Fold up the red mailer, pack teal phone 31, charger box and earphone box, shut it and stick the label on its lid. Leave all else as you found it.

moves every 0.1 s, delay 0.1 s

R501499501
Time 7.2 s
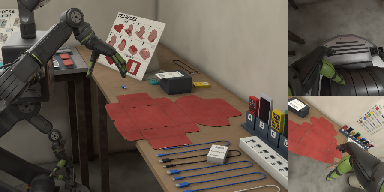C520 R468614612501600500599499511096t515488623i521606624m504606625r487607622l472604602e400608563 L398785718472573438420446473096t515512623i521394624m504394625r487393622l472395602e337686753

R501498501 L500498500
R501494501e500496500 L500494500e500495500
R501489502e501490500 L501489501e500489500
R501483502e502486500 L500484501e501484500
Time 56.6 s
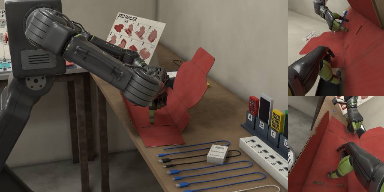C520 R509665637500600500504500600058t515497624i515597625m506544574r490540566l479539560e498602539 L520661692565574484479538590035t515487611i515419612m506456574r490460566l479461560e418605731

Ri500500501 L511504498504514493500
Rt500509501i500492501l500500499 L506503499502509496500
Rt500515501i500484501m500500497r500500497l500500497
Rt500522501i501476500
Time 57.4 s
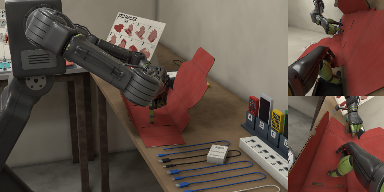C520 R509664637500600501504499600049t515502625i515587626m506544569r490540562l479540556e498602539 L524663691567570476497535594035t515487611i515419612m506456574r490460566l479461560e426608726

Rt500504500i500501500m500500497r500500497l500500498 L499498497
Rt500502500i500502500m500500497r500501498 L498499498
Rt500501500i500503500m500500499r499502500
Ri500504500m500500502l500500501
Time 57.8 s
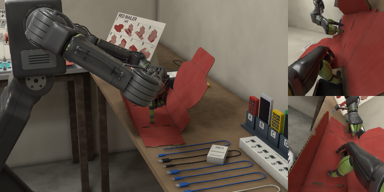C520 R509664637500600501504499600049t515502625i515588626m507544566r491540559l479540553e498602539 L523662690567570476497535594035t515487611i515419612m506456574r490460566l479461560e425607727

Rt500499500m500500503r500500502l500500502
Ri500505499m500500503r500500503l500500502 L501499499
Rm500500503l500499502 L504500497
Rr500500502l501499502 L506500493t500499500i500501500
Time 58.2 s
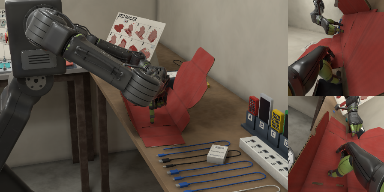C520 R509664637500600501504499600049t515502624i515588626m507544569r490541561l478540555e498602539 L524662690567570476497535594035t515487611i515419612m506456574r490460566l479461560e425608727

Rm500500502r500499502 L504499487t500496499i500504499m500500499r500500499l500500499
Rt500499500i500505500m500500502 L499496484t500491499i501509498m500500497r500500497l500500497
Rl500500501 L490492488499502499500t501483496i502517495
Rr500500501 L483489493497503498500t502484496i503515495m500500497r500500497l501500497
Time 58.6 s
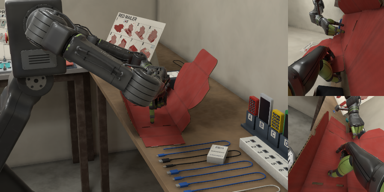C520 R509665637500600501504499600049t515502624i515588626m506544572r490540564l479539557e498602539 L524662685567570475498535594026t515482610i516426610m506456572r490460564l479461558e426608726

L481487492495504498500t501503497i500496498m500501500r500500499l501500500
L481486486493505498500t501509498m500500503r500500502l500500502
Ri500506500 L482485478492507498500t501512499l500500502
L484486472491508497500t502503498i499500500l500500502
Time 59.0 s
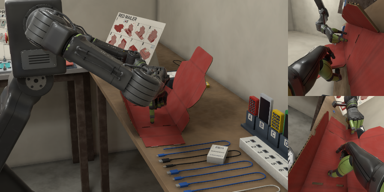C520 R509664637500600501504499600049t515502624i515588626m506544572r490540564l479539558e498602539 L517657682568566467504541591021t516479607i517428607m506457572r490460563l479461557e420607729

L490490470491507498500i500502500m500500501r500500502
Rt500498500m500500501 L498495470492506499500t499500500i500501500l500500501
L506499469492506501500t499494499i501506498m500500499r499500500l500500499
L514505470492505502500t499497500i501502499m500500497r500500498l500500498
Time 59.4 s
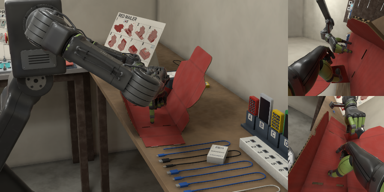C520 R509664637500600501504499600049t515502624i515588626m506544573r490540564l479539558e498602539 L513653667565558451515553583025t517482606i517427607m506456574r490460566l479461559e420611726

L522511473493505503500t500496499i500503499r500500497
L524513479494505503500t500497500i500502500
L515507489t500496500i500504500m500500499r500499499l500500499
L502500497t500500501i499498501m500500503r500500502l500500502
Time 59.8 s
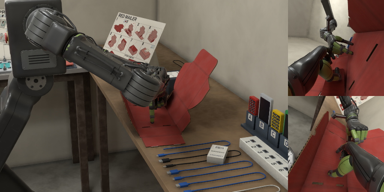C520 R509664637500600501504499600049t515502624i515588626m506544573r490540564l479539558e498602539 L521656657559555441519561577019t516478605i517431606m506456571r490460563l479461557e432616716

L488493505503499498500i499496501
L478489509506499496500t500505501i499494501
L474487512507498497500r500500501
L474486514506498498500t500505500i500496500r500500501
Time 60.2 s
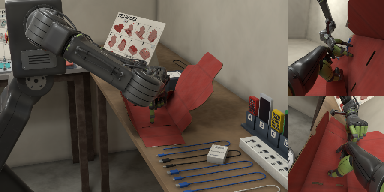C520 R509664637500600501504499600049t515502624i515588626m506544573r490540564l479539558e498602539 L517654658560556444520558579020t516478606i517429607m506456574r490460565l478461559e428615719

L476486519505497500500t500503500i500497500
L478487522504497501500t499503500i499496500
L483489518i499497500
L487491513501500500500t499504503i499495503
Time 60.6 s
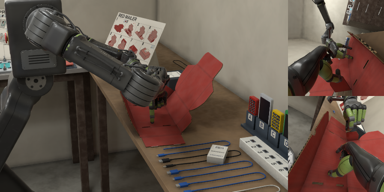C520 R509664637500600501504499600049t515502624i515588626m506544573r490540564l479539558e498602539 L506648667563560452516551585028t516483607i516424607m506456574r490460566l478461559e416608729

L489492510i499497503
L489494510500500502500t500503503i500497503
L487501509499499510500i500499502
L485506507499499516500t500501501
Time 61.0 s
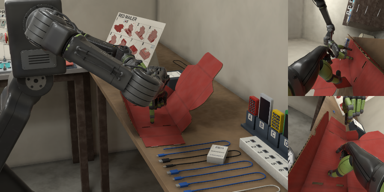C520 R509664637500600501504499600049t515502624i515588626m506544573r490540564l479539558e498602539 L501646672562562452514551585034t515487610i515419611m506456574r490460566l478461559e410604733

L485509507499499519500
L485510509499499519500
L486509510499499519500
L486508511499499519500
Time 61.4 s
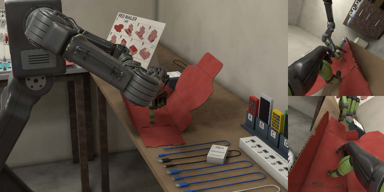C520 R509664637500600501504499600049t515502624i515588626m506544573r490540564l479539558e498602539 L494650675546574452500554584035t515487611i515419612m506456574r490460566l478461559e409599736

L486507512499499519500
L487507513499499519500
L488507512500499519500
L487507510500500520500
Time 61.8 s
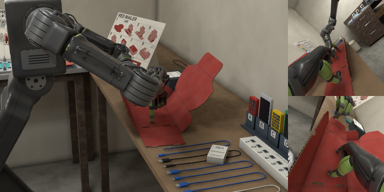C520 R509664637500600501504499600049t515502624i515588626m506544573r490540564l479539558e498602539 L486654681521584451482553583035t515487611i515419612m506456574r490460566l478461559e409596737

L487506507499500520500
L488507503499499519500
L488508497499499519500
L490507493500499516500
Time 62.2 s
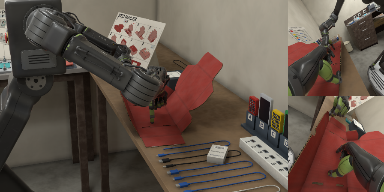C520 R509664637500600501504499600049t515502624i515588626m506544573r490540564l479539558e498602539 L480657683497586449466547582035t515487611i515419612m506456574r490460566l478461559e411594737

L495504494500499509500
L499501498500500503500
hold
hold
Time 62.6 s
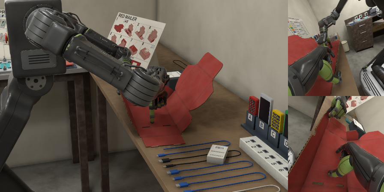C520 R509664637500600501504499600049t515502624i515588626m506544573r490540564l479539558e498602539 L477659682487585449460543581035t515487611i515419612m506456574r490460566l478461559e413595737

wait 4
L502500490t500499499i500501499
L505500482t501497497i501503496
L512496486t500493499i500506499m500500499r500500499
L520492496t501496497i501504497m499500500r499500500
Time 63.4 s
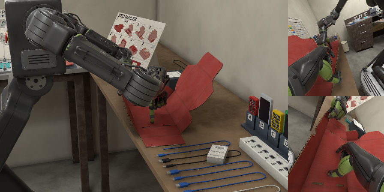C520 R509664637500600501504499600049t515502624i515588626m506544573r490540564l479539558e498602539 L478659678487585449460543581033t516486609i516420610m506456574r490460566l478461559e414596736

L523490498500499500500t500496499i500503499
L524490494498499500500t500490497i501509496m500500497r500500498l501500498
L525488487497499499500t501483496i502515495r500500497
L525488479495498498500t501486497i502511497m501500497l501499497
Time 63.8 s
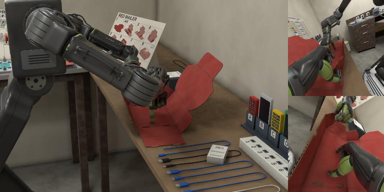C520 R509664637500600501504499600049t515502624i515588626m506544573r490540564l479539558e498602539 L486656677488585448460543581026t516482608i516425608m506456574r490460566l478461559e420597734

L521492474493497497500t500504500i499495502m500500503r500500502l500500502
L515498472492497497500t499511501i499497503
L507502470492497498500t500508500i499494502l500500502
L500506469492497498500t500503500i500500501l500500501
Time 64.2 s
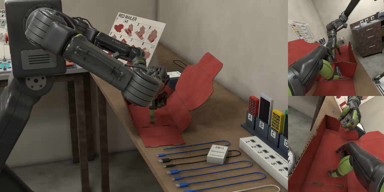C520 R509664637500600501504499600049t515502624i515588626m506544573r490540564l479539558e498602539 L496652666492579440459553574017t517476606i517432607m506456573r490460565l479461559e426601730

L491511468492497497500t500496500i500503499m500500499r500500499l500500499
L484514470493497497500t500495500i501505499m500500498r500500498l500500498
L488510482495498498500t501495499i501505498m500500497r500500497
L497502495498500499500t501496499l501500498
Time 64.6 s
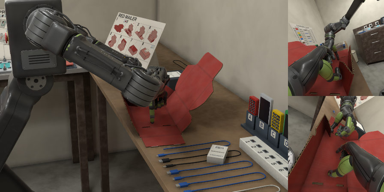C520 R509664637500600501504499600049t515502624i515588626m506544573r490540564l479539558e498602539 L494656653498572431458562566016t516476606i517434607m506456573r490460565l478461558e424609726

L507492505501502501500t501498500i500499500r500500499l501500500
L513485512504504502500t500504501i499494501m500500502r500500502l501500501
L516483518505504502500t499507501i498491501l500500502
L517483522505504501500i499493501m500500503r500500502
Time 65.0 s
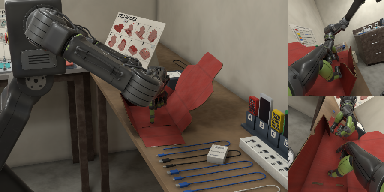C520 R509664637500600501504499600049t515502624i515588626m506544573r490540564l479539558e498602539 L495654654496573431459561568013t517474606i518434606m506456572r490460564l479461558e426607726

L517485526506503501500t499505501i499494501l500500501
L515488528506502502500t500505501i499494501r500500501
L512490524t499504501i499495500
L509491518t499505502i499495502
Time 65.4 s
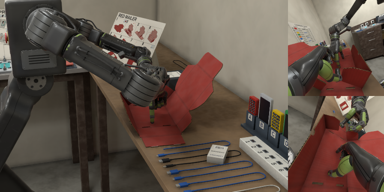C520 R509664637500600501504499600049t515502624i515588626m506544573r490540564l479539558e498602539 L501648663492577437461556574024t516480607i516426608m506456574r490460565l479461559e432601728

L507492514t499504502
L506494514502501499500t501498499i500500499
L500503518506502498500t501490497i501508497m500500499r500500499
L493514524510503496500t501497498i501504498m500500499r500499500
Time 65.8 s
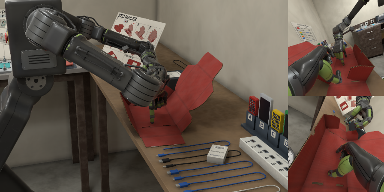C520 R509664637500600501504499600049t515502624i515588626m506544573r490540564l479539558e498602539 L505645672491579439462554575032t515485608i515421609m506456574r490460566l479461559e434598728

L488521531514504495500t500495498i501507498r500500499
L486524536516505494500t500502500i500499500m500500501r500500501
L485525537517506494500m500500501
L485525537517506493500
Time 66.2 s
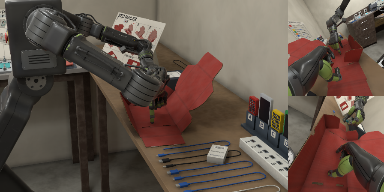C520 R509664637500600501504499600049t515502624i515588626m506544573r490540564l479539558e498602539 L501653685494589455469541586022t516479606i517428606m506456574r490460566l479461559e431596731

L486524534516505494500i500499501
L487523532515504495500
L489519526512504495500
L491514519509503496500
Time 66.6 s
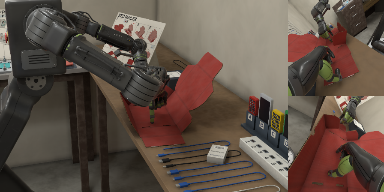C520 R509664637500600501504499600049t515502624i515588626m506544573r490540564l479539558e498602539 L495664702500598478479522595025t516481606i516425608m506456574r490460566l479461559e427594733

L496511510505502498500
L499508503
L500506499
Lt500502501
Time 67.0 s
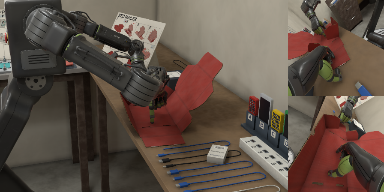C520 R509664637500600501504499600049t515502624i515588626m506544573r490540564l479539558e498602539 L493669707503599486483514597024t517480606i516425608m506456574r490460566l479461559e425593734

hold
Lt499503501
hold
L499504498
L499502496t499503502
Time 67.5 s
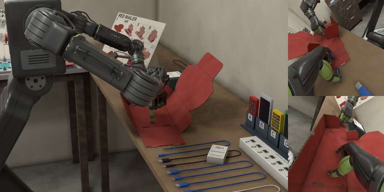C520 R509664637501600501504499600049t515502625i515588626m506544573r490540564l479539558e498602539 L493669707503599487483513598024t517480606i516425608m506456574r490460566l479461559e425593734

L500502493t500503502
L501502491
L502502488t500501501
L502502488
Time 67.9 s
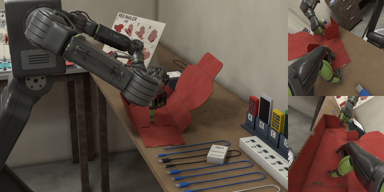C520 R509664637500600501504499600049t515502624i515588626m506544573r490540564l479539558e498602539 L493668706503599487483513598027t516483607i516425608m506456574r490460566l479461559e425593734

L501499492497500500500
L500497495495500500500t500498500
L500495496493500500500
L501493495492500499500t501496499
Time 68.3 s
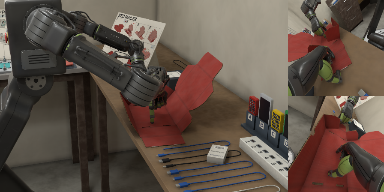C520 R509664637500600501504498600049t515501624i515587626m506544573r490540564l479539558e498602539 L493668704503599486483515597029t516485608i516425608m506456574r490460566l479461559e424593734

L501492495492499499500t501496498
L501492495492499499500t501495497
L501491494491498499500t501494497
L501490492490497498500
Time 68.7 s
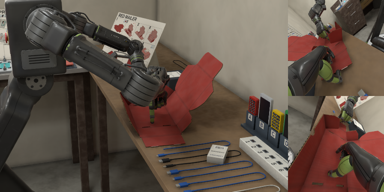C520 R509664637500600502504498600049t515501624i515587626m506544573r490540564l479539558e498602539 L494665704505597475482525595029t516485608i516425608m506456574r490460566l479461559e424595734

L502489491489496498500t501494497
L502488489489496498500
L503483485490496498500t501494497
L503479479490496498500t501495498
